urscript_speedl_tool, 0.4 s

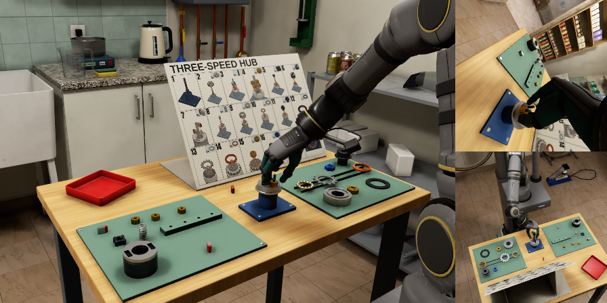R 104 351 774, -12 94 31, -93 0 -37, 13, tips 13 21 105, 12 58 106, 5 36 62. Base. Camera 422, 1 36 93, 100 -3 0

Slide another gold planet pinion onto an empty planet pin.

speedl(in_tool([-0.025, 0.084, -0.057, 0.00, 0.26, 0.03]), a=5)
rq_move(213)
set_thumb([0.000, 0.000, 0.000])
set_index([0.000, 0.000, 0.000])
set_middle([0.000, 0.000, 0.000])
set_base([0.000, 0.000, 0.000])
